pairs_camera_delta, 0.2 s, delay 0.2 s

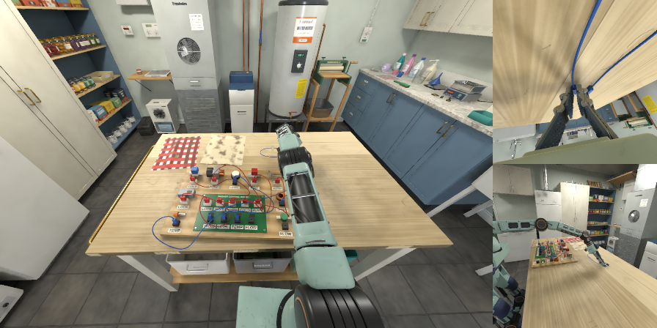R 334 -89 1050, 52 27 81, -62 -53 58, 9. Base. Camera 672, 0 -74 -68

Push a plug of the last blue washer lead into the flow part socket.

position x=+0 y=-11 z=-10 rotation rx=+0.0 ry=-0.1 rz=+0.0 grip=-9 | base forward=+0 left=+0 turn_left=+0.0
